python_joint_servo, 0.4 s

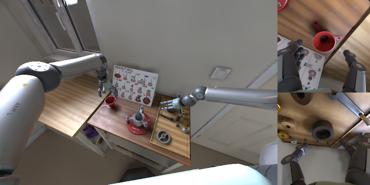R joints 94 66 -121 112 -41 -28 39, 560 -354 77, 49 -1 -87, 5 100 2, 90, tips 0 -55 145, 23 101 131, 0 53 147, -23 100 131. L joints 98 11 -122 51 -70 25 40, 686 168 145, 1 0 -100, 4 100 0, 113, tips 0 66 145, 23 -65 147, 0 -65 147, -23 -65 147. Torso joints 831. Base. Camera 137 -12 700, 70 -9 -71, -13 -99 0
right.servo_j([1.632, 1.155, -2.105, 1.956, -0.710, -0.494, 0.685])
right.gripper.move(0.090)
right.move_thumb(0.000, -0.055, 0.145)
right.move_index(0.023, 0.101, 0.131)
right.move_middle(0.000, 0.053, 0.147)
right.move_ring(-0.023, 0.100, 0.131)
left.servo_j([1.718, 0.186, -2.125, 0.888, -1.226, 0.434, 0.704])
left.gripper.move(0.113)
left.move_thumb(0.000, 0.066, 0.145)
left.move_index(0.023, -0.065, 0.147)
left.move_middle(0.000, -0.065, 0.147)
left.move_ring(-0.023, -0.065, 0.147)
torso.move(0.831)
base.move(0.000, 0.000, 0.000)

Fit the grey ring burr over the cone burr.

right.servo_j([1.622, 1.145, -2.103, 1.952, -0.712, -0.505, 0.708])
right.gripper.move(0.091)
right.move_index(0.023, 0.104, 0.128)
right.move_ring(-0.023, 0.103, 0.129)
left.servo_j([1.717, 0.186, -2.126, 0.886, -1.226, 0.435, 0.704])
left.gripper.move(0.114)
left.move_thumb(0.000, 0.067, 0.145)
left.move_index(0.023, -0.064, 0.147)
left.move_middle(0.000, -0.066, 0.146)
